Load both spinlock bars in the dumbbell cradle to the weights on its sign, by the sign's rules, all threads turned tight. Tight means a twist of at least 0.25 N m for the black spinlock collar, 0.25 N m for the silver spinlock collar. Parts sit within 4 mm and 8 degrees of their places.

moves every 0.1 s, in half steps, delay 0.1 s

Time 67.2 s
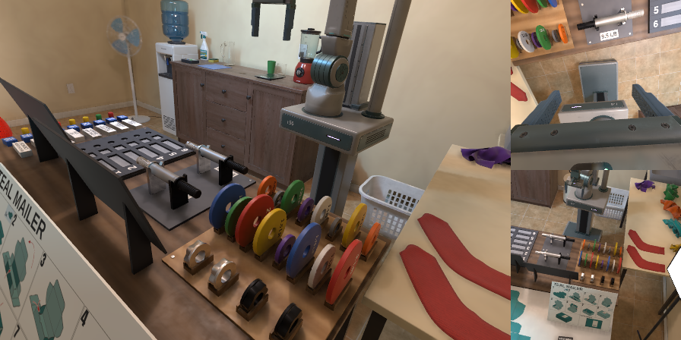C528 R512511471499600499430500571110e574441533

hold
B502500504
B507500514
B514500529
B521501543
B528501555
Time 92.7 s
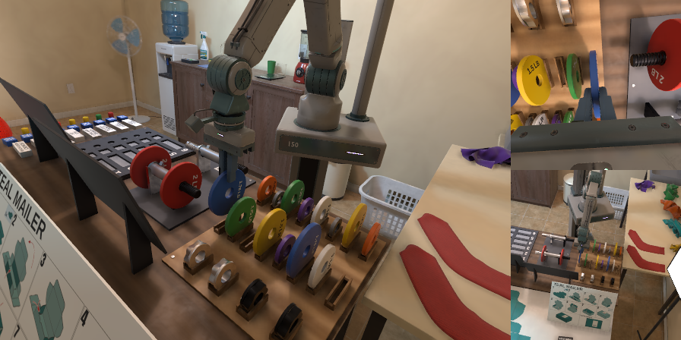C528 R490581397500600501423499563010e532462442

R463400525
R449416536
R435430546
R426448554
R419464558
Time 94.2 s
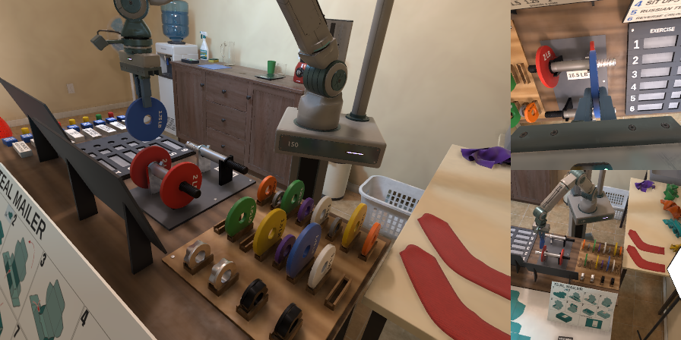C528 R429555438500600500422500563010e509463462

R444518542
R458544532
R472572521
R482590512
R492598508
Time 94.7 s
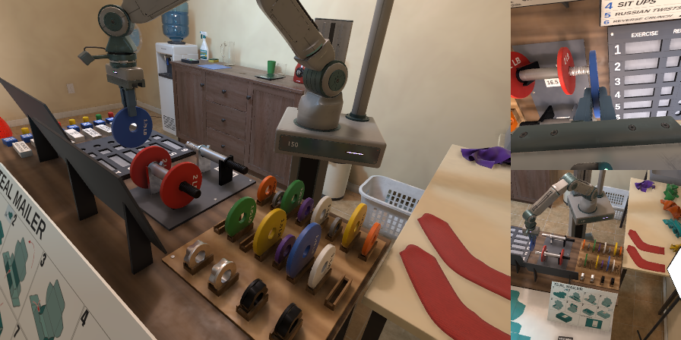C528 R417568447500600500423500563010e497472464

R495594503
R498576500
R502554502
R504526501
hold
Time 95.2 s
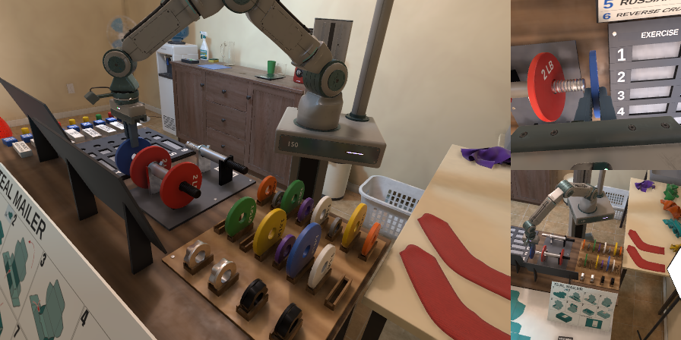C528 R415590448500600500423500563010e489483462

hold
hold
hold
hold
R509492494
R517492486
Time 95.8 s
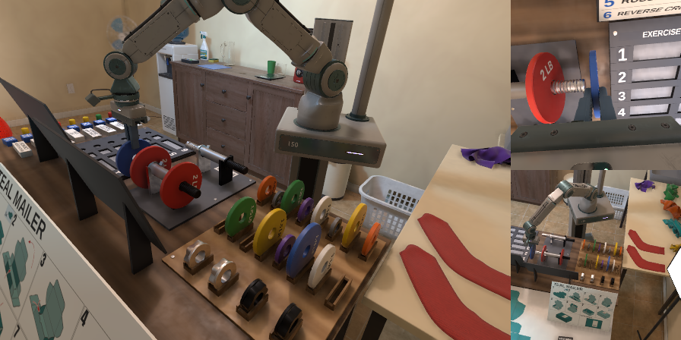C528 R416590448500600500423500563010e488483462

R521494483
R521496483
R523494483
R524492480
R528494477
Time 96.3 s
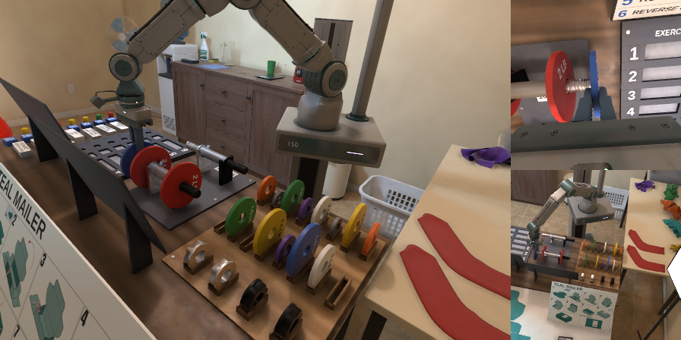C528 R421590443500600500423500563010e491481459

R528496477
R523494483
R516492488
R507494494
hold
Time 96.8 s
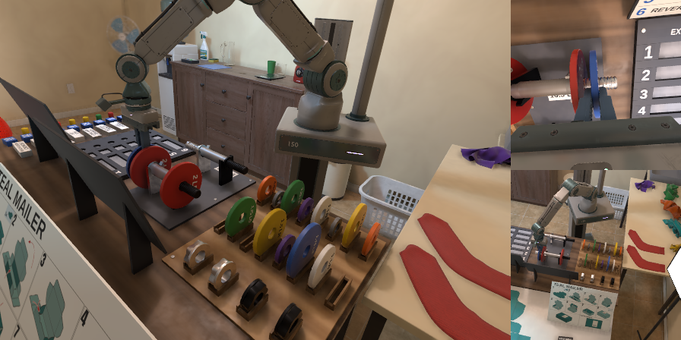C528 R427590439500600500423500563010e495478457

hold
hold
R502498500500500500510
R502498502500500500506
R500498502
hold
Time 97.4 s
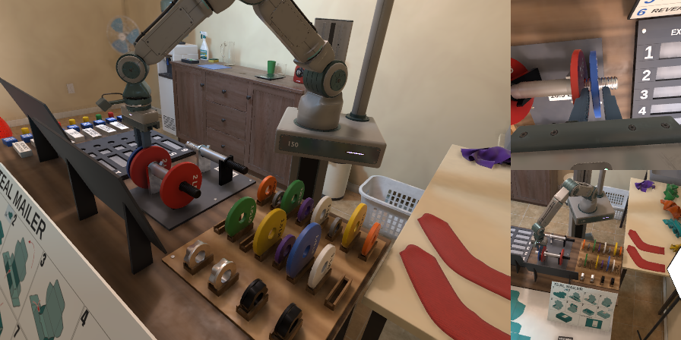C528 R427590439500600500423500563018e495478457

R500498500
R502474500
R504452499
R520448487
R538454471500500500508
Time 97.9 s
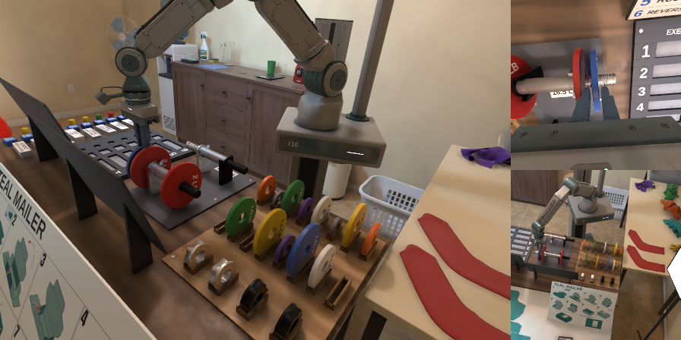C528 R427584439500600500423500563016e497475458

R563468451
R581480440
R588490435e559472470
R589494432
R591498432
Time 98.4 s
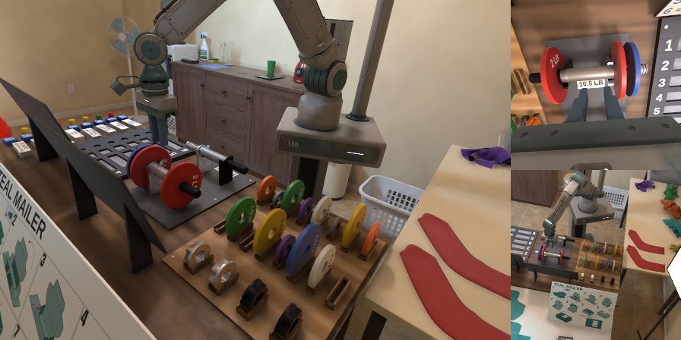C528 R445577426499600500423500563024e511466453

R589500432
R589502432
R589502432
R589502432
R589502432
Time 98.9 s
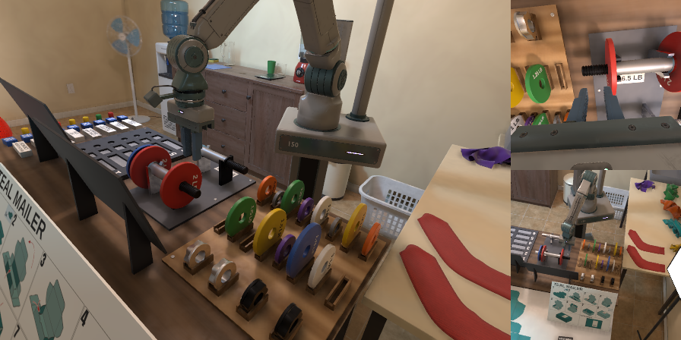C528 R470577408499600500423500563024e525462447

R589502432502500500500
R589502432
R589502432
R590502434
R590502434
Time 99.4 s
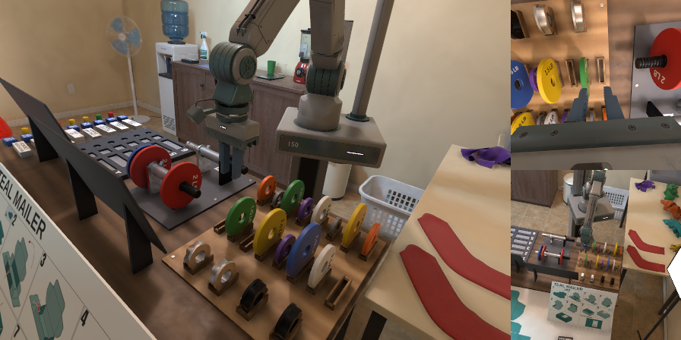C528 R495577390500600501423499563024e538461441

R589502432
R589504432
R589508432
R588516435
R580524439
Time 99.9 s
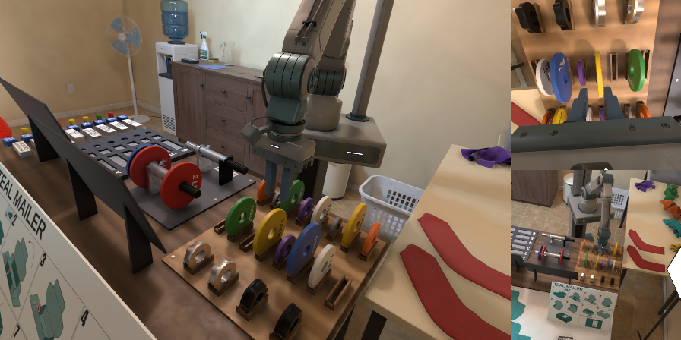C528 R520578372500600501423499563024e549464433

R556532456
R532534476
R512522491
hold
hold
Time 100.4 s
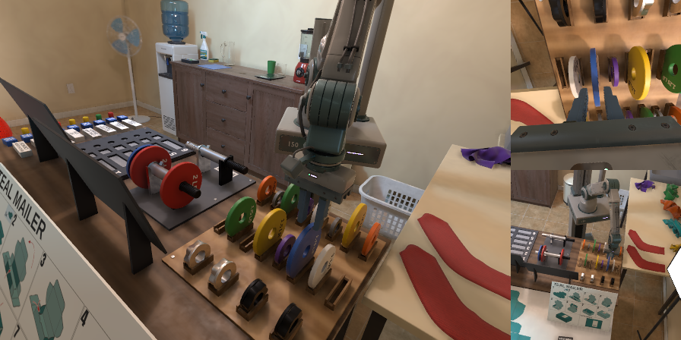C528 R533586362500600501423500563024e555471426

hold
hold
R500520500
R500538500
R500538500
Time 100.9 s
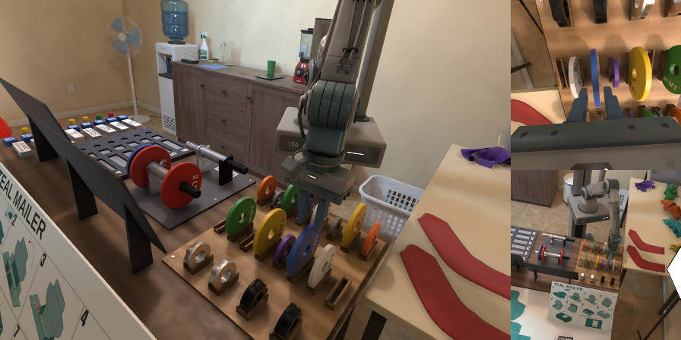C528 R533587362500600500423500563024e555471425

R498524500
R498512502
R500504500
hold
R500498500500500500476
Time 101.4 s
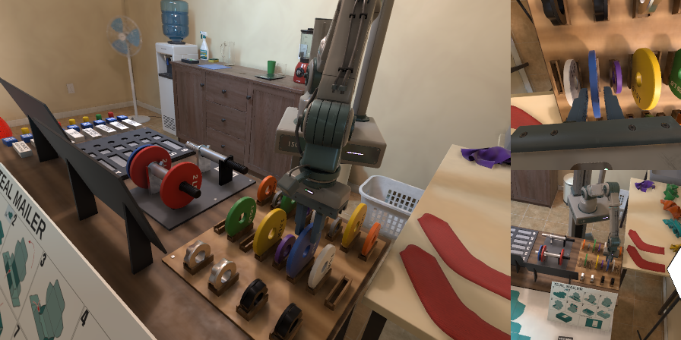C528 R533593362500600500423500563024e554474422

hold
hold
hold
R500494500
R500472500
R498442500
